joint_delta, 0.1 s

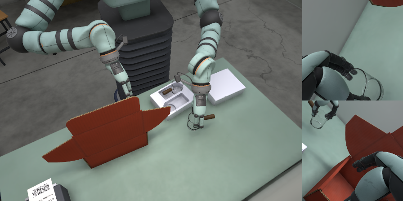R joints 39 59 -44 129 66 -97 90, 427 -188 194, 0 0 -100, 99 14 0, 81, tips 13 -10 103, 18 89 104, 3 90 105. L joints 51 11 -34 67 42 -77 46, 596 24 111, 0 0 -100, -95 31 0, 43, tips 13 -10 104, 18 -66 105, 3 -66 105. Torso joints 329. Base. Camera 917 -259 800, -54 19 -82, 36 93 -2

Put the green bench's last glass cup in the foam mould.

R499500500500499501499500t500500500 L473513447635495361706485t501479496i499515498m500508498 B500500500
